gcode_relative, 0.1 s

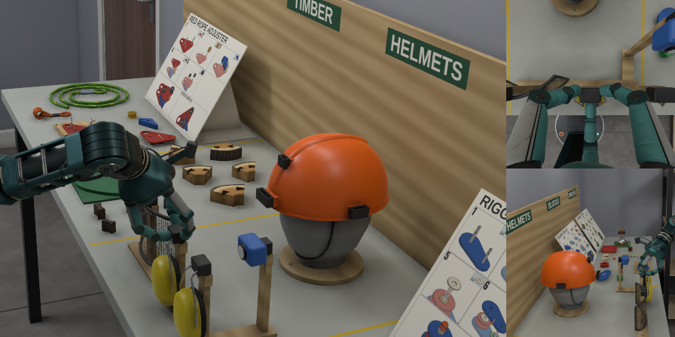R 438 -120 159, 43 0 -90, -45 -86 -21, 26, tips 0 -26 152, 21 12 152, -12 7 148. Base. Camera 18 -1283 806, 40 83 -39, 91 -42 5

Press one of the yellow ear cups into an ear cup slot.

G91 G1 X-0.4 Y-0.2 Z0.1 A0.0 B0.0 C0.0 S11.0
M100 (middle) 0.0 0.0 1.0
